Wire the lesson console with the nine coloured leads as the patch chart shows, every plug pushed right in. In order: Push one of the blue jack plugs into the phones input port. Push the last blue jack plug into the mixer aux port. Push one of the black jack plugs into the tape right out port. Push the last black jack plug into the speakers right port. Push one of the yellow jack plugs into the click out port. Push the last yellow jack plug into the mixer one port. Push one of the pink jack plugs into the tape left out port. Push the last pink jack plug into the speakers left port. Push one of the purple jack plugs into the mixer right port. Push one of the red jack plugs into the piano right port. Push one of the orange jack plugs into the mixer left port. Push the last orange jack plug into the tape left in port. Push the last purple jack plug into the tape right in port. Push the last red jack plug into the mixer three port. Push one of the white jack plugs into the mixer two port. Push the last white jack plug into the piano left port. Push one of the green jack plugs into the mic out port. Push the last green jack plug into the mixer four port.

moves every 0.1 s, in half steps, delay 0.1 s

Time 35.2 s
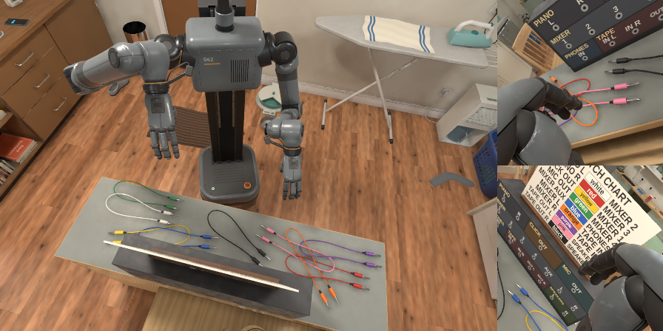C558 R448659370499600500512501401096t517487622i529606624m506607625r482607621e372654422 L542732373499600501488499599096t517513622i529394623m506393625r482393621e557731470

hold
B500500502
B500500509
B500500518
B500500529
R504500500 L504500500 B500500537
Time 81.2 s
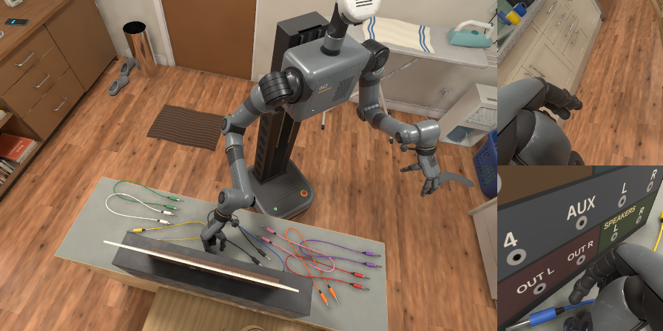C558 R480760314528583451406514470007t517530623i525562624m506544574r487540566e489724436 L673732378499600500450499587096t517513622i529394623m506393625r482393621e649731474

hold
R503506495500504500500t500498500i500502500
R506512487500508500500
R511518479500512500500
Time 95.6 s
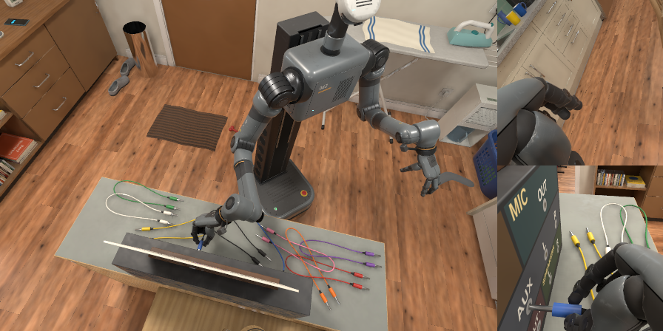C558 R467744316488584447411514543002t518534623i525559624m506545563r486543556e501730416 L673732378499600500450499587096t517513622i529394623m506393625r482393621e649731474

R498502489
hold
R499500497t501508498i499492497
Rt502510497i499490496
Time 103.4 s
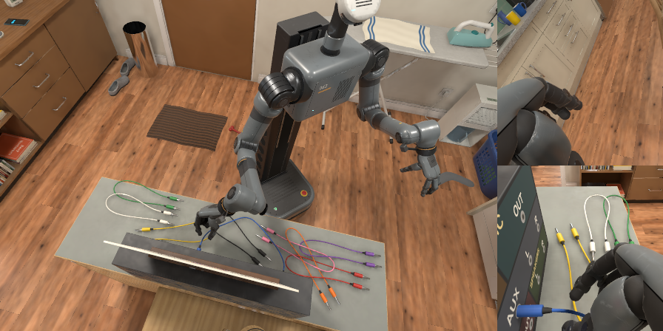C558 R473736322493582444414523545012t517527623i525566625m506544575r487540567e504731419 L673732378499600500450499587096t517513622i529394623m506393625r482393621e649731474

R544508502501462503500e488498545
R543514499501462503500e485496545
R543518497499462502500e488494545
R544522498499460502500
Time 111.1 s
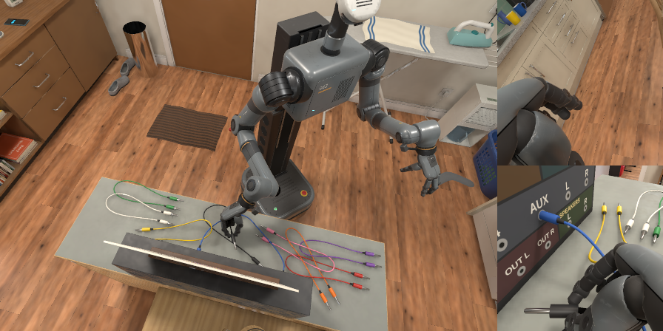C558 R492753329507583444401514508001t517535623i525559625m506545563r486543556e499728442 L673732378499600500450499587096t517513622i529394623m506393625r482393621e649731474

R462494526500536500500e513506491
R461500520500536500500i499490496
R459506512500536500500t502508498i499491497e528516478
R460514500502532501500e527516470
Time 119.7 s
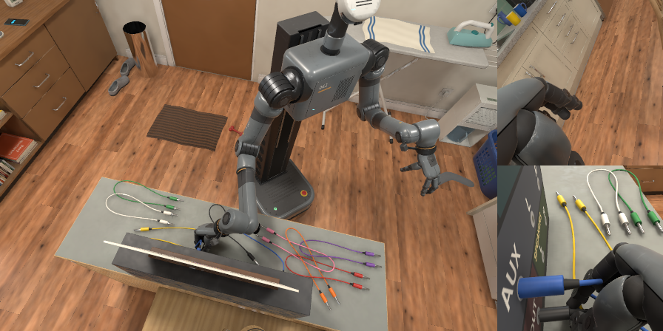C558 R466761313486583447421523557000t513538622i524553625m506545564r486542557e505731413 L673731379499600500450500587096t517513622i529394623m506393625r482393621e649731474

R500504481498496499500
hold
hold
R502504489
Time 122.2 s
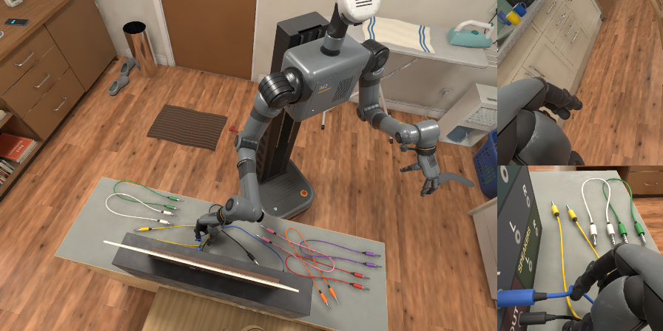C558 R470751322490583445417523550012t516527624i525566625m506544575r487540567e504732423 L673732378499600500450499587096t517513622i529394623m506393625r482393621e649731474

R536464507499466502500e484494532
R538472503501464503500e485494531
R539484499501464503500e483492530
R538496493499462502500
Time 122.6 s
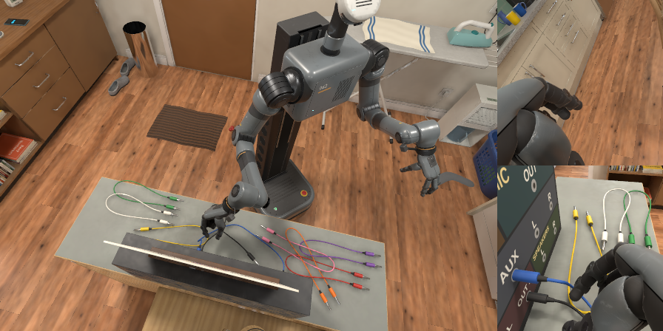C558 R479744323503583444406521527012t516527624i525566625m506544575r487540567e500730430 L673732378499600500450499587096t517513622i529394623m506393625r482393621e649731474

R534506491499462502500
R535514489498464503500
R535516489498464503500
R537518491501464503500
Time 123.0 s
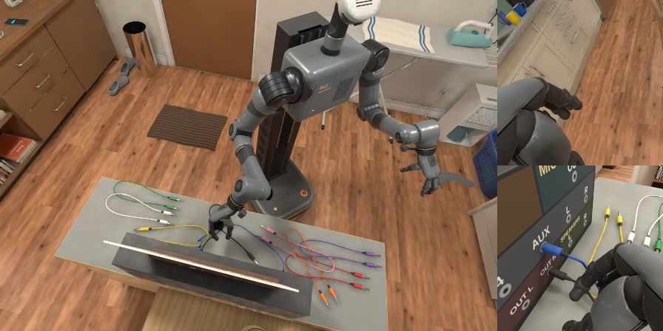C558 R487745322516582445402519501012t516527624i525566625m506544575r487540567e497728436 L673732378499600500450499587096t517513622i529394623m506393625r482393621e649731474

R535518489501464503500e478486519
R535520489499462502500e475486517
R535518489499462502500e477486514
R535518489499464502500e480488509 L500498500
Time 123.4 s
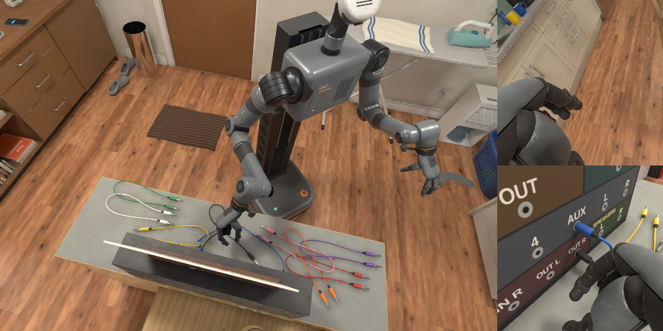C558 R496750320528583451405517473012t516527624i525566625m506544575r487540567e493726439 L673732378499600500450499587096t517513622i529394623m506393625r482393621e649731474

R535520489499468502500e482488505
R535526489499472502500
R531532492499480502500
R528536494500490500500
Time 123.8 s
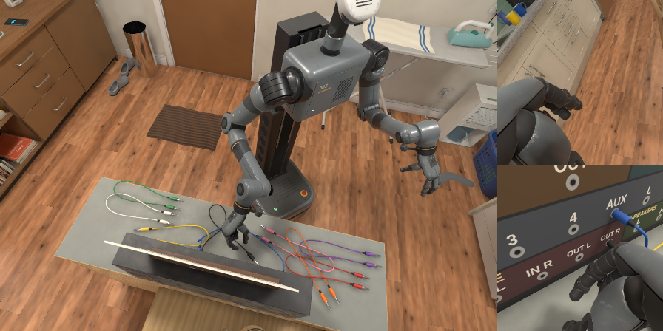C558 R504754318537583458413515453012t516527624i525566625m506544575r487540567e490724440 L673732378499600500450499587096t517513622i529394623m506393625r482393621e649731474

R520530499500496500500
R513520499
hold
R502502501
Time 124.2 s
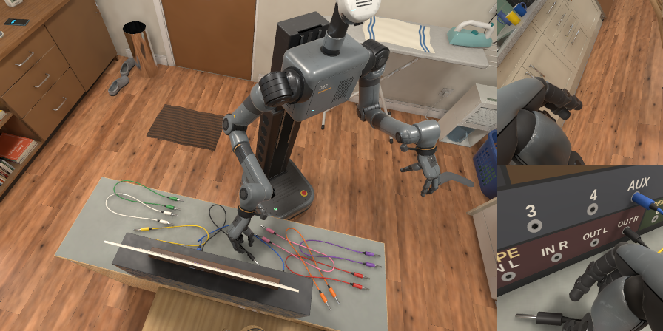C558 R508760317538583459415514450012t516527624i525566625m506544575r487540567e492725439 L673732378499600500450499587096t517513622i529394623m506393625r482393621e649731474

hold
hold
R502504497t501503500i500497500
R505510492i500496499r500500499
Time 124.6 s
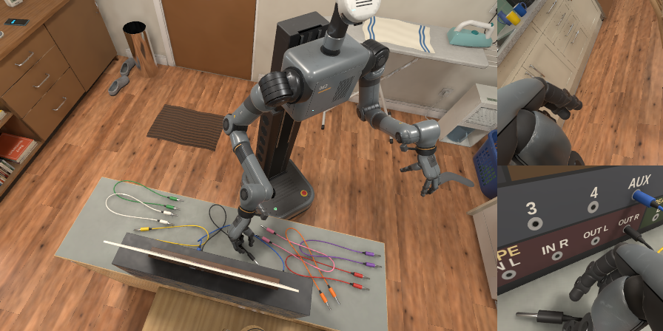C558 R508760318538583459415514450011t516527624i525566625m506544575r487540567e492725439 L673732378499600500450499587096t517513622i529394623m506393625r482393621e649731474

R509518487t501507499i500492498m500500498r500500497
R511524483500502500500t500501500i500499500m500499500r500500499
R511522486t500503499i500497499m500500499
R509518489t499498500i500503501m500500501r500500502
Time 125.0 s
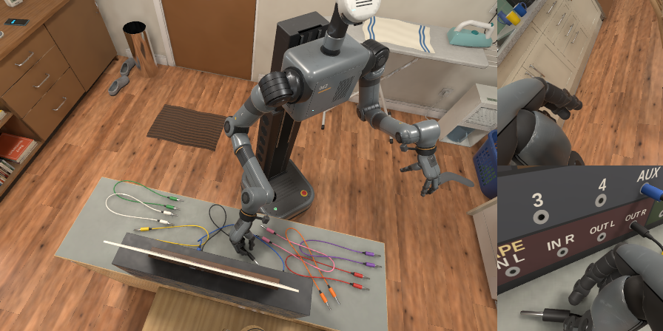C558 R509764315538583459414515451003t517532623i525560624m506544574r487540565e494727437 L673732378499600500450499587096t517513622i529394623m506393625r482393621e649731474

R507516493r500500501
R506516494
R502512497
R502508497
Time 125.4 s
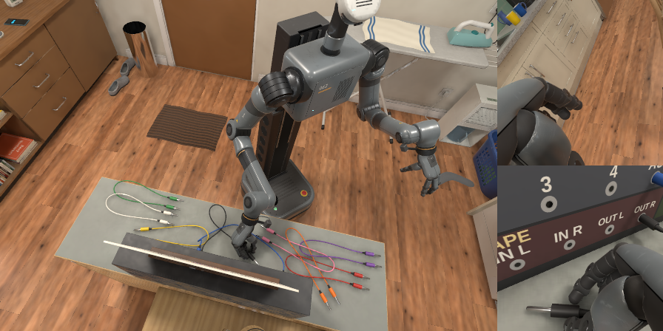C558 R511768313537583459414514451006t517530623i525562625m506544575r487540567e496728435 L673732378499600500450499587096t517513622i529394623m506393625r482393621e649731474

hold
R503506499501500498500
Rt500502501i500499501
Rt500504500i499496500
Rt500505500
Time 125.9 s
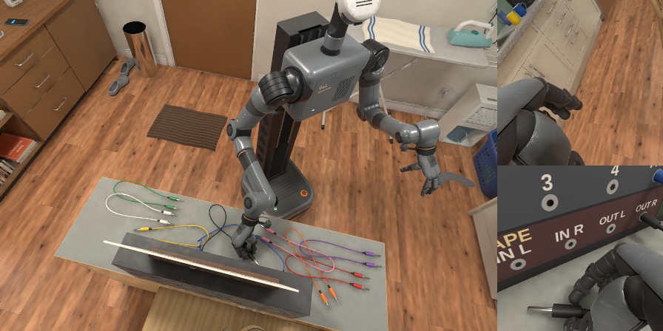C558 R511768313538583458414514451005t517531624i525561625m506544575r487540567e496728435 L673732378499600500450499587096t517513622i529394623m506393625r482393621e649731474

Rt500506500i499494500
Rt500502499i500498499
R500508500t501505498i500494497m500500499r500500499
Rt501509497i499491496m500500497r500500497
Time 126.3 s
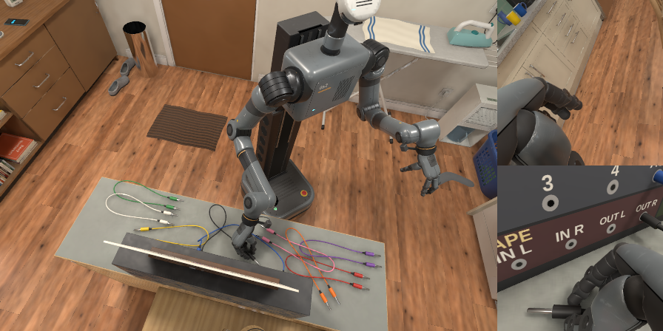C558 R511768313538583458414515451003t517532624i525559625m506544575r487540567e496728435 L673732378499600500450499587096t517513622i529394623m506393625r482393621e649731474

Rt501511497i499490497
Ri499491497m500500497r500500497
Rm500500497r500500497
Rm500500497r500500497
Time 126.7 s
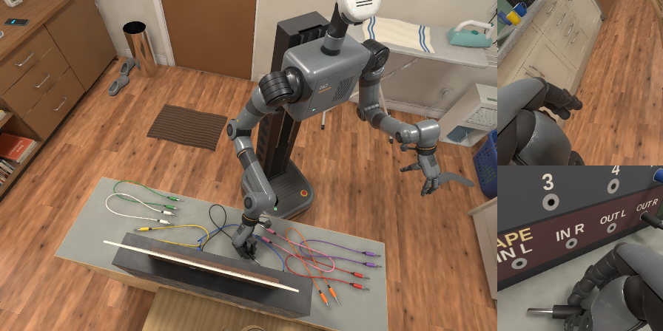C558 R511768313538583459414515451001t517533623i524557625m506544571r487540563e496728435 L673732379499600500450499587096t517513622i529394623m506393625r482393621e649731474

Rm500500497r500500497
hold
Rt501513496i499490496m500500497r500501497
R500506500t502519494i499484493m500500497
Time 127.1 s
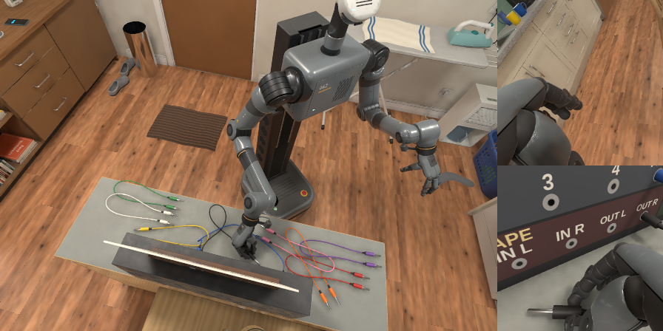C558 R511768313538583459414515451001t517533623i524557624m506544567r487541559e496728435 L673732378499600500450499587096t517513622i529394623m506393625r482393621e649731474

R500504500t502519493m500500497r500501498
R498502499t502520493i498483493m500501498r500501499e494496498
Rm500501498r500501499e491496499
R497502501t504519494r500501499
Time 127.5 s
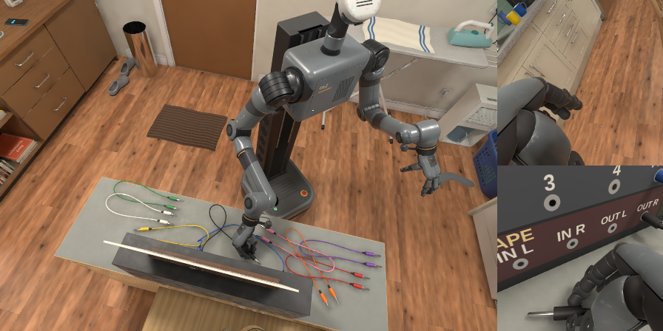C558 R512767312538583459414515451000t515534623i524557624m506545564r487542557e496728435 L673732378499600500450499587096t517513622i529394623m506393625r482393621e649731474

hold
R498498503
R496494502
R495478504t505515495i499485494
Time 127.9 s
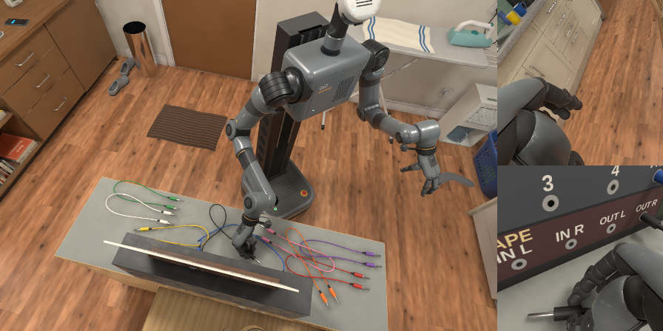C558 R511767313538583459414515451000t515535623i524557625m506545563r486543556e495728435 L673732378499600500450499587096t517513622i529394623m506393625r482393621e649731474

R494464506t504509497i499490496
R490456508t504507498i499492497
R485454512500504500500t504508498
R472454518500508500500
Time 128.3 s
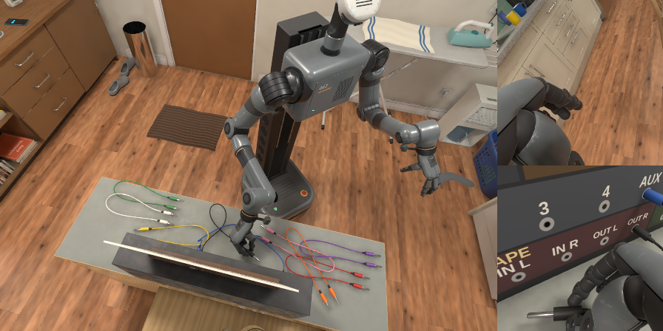C558 R509758315538583458414515452001t516533623i524557625m506545563r486543556e493726436 L673732378499600500450499587096t517513622i529394623m506393625r482393621e649731474

R459454523500514500500e488490519
R444456531500520500500e489490524
R433458538500526500500e494492527
R425458542500530500500t503510497e498492529
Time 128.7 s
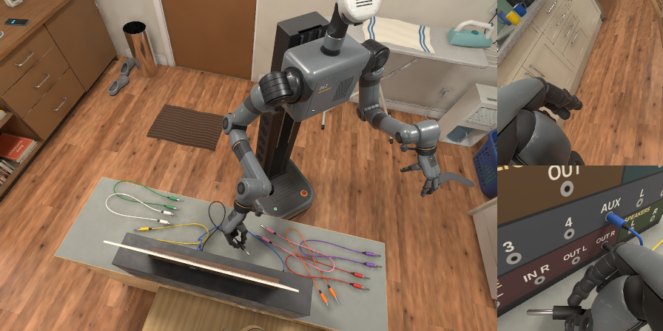C558 R497749321532583453408515464001t516533624i524557625m506545563r486543556e491724441 L673732378499600500450499587096t517513622i529394623m506393625r482393621e649731474

R422458543501530503500e500492526
R421462545501532503500t503512496i499489496e501494524
R420466543500532500500t503514496i499487495e500494519
R417474540500532500500t503512497i499489496e500496514
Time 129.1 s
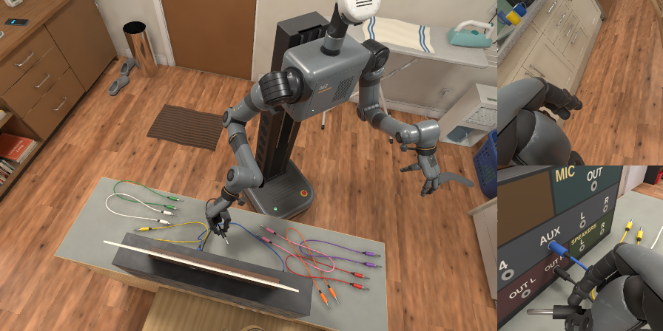C558 R480741330520583447402515486001t516534623i524558625m506545563r486543556e491723447 L673732378499600500450499587096t517513622i529394623m506393625r482393621e649731474

R420480536500532500500t503509497i499491496e501498510
R432490532502528501500t503511497i499489496
R447498523501520503500t502508498i499492497
R471500512
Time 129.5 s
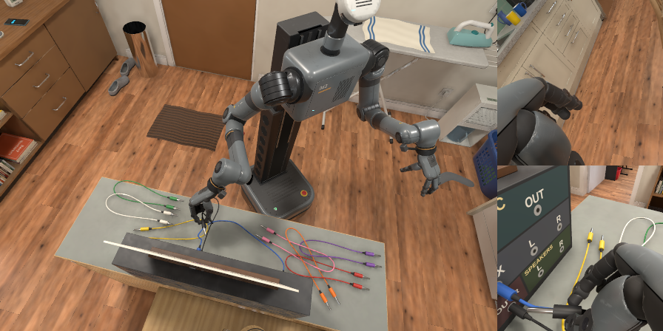C558 R464738336509583445401515506001t517534623i524558625m506545563r486543556e492723448 L673732378499600500450499587096t517513622i529394623m506393625r482393621e649731474

R491500503500504500500
hold
hold
hold
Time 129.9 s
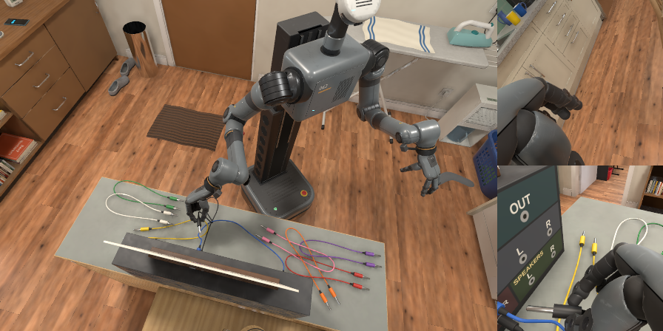C558 R463738336508583445401515508001t516533624i524558625m506545563r486543556e492723448 L673732378499600500450499587096t517513622i529394623m506393625r482393621e649731474

R481508507502508501500
R459518512502516501500
R437530517504524500500
R426538519506528499500e494500487
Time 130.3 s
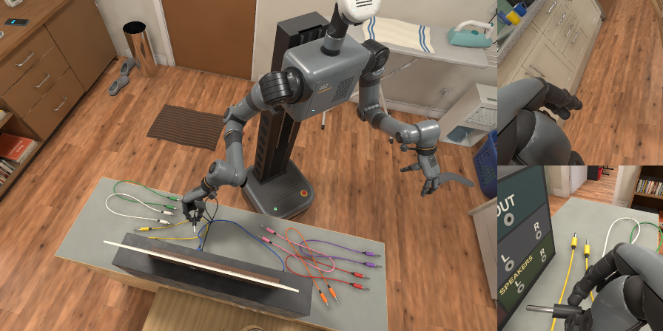C558 R457741338504583445402515516001t517533624i524558625m506545563r486543556e492723448 L673732378499600500450499587096t517513622i529394623m506393625r482393621e649731474

R422542518504530500500e492500483
R421544516506530502500t502509497e494502477
R430542509506526502500t502510497i499491497e492504469
R440538497504520500500t502512496i499489496
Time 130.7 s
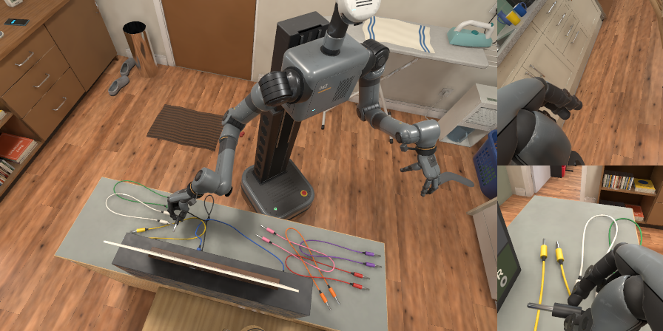C558 R438752341491586450409514539002t517533624i524558625m506545563r486543556e491724442 L673732378499600500450499587096t517513622i529394623m506393625r482393621e649731474

R453532484504514500500t502514495i499487495
R463528472506510502500t502516494i499486494
R474524467507506500500t502518494i499484493
R482520465506502499500t502520493i499482492
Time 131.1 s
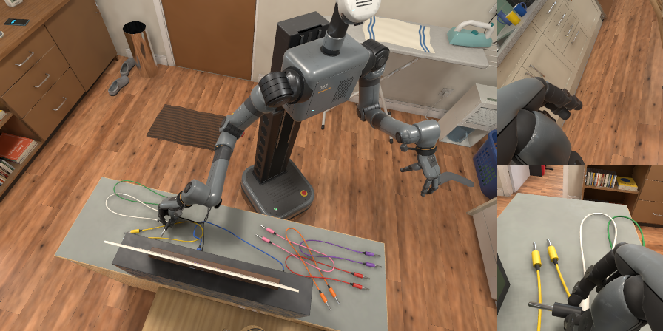C558 R429758336488588454413512547001t517534623i524557624m506545563r486543556e488724432 L673732378499600500450499587096t517513622i529394623m506393625r482393621e649731474

R488514474506500499500
R492508483
hold
hold
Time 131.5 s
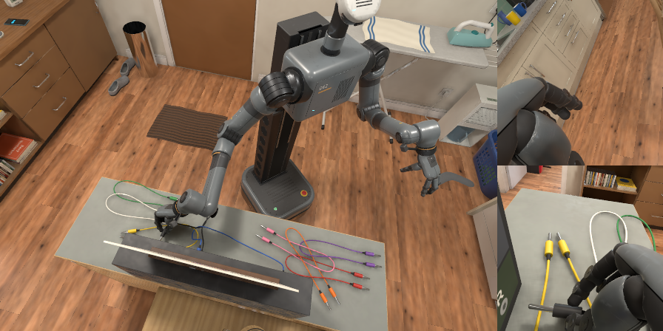C558 R428760332488589457413511548001t517534623i524557624m506545563r486543556e487724426 L673732378499600500450499587096t517513622i529394623m506393625r482393621e649731474

hold
hold
R497502493497496501500
R494504487493490503500
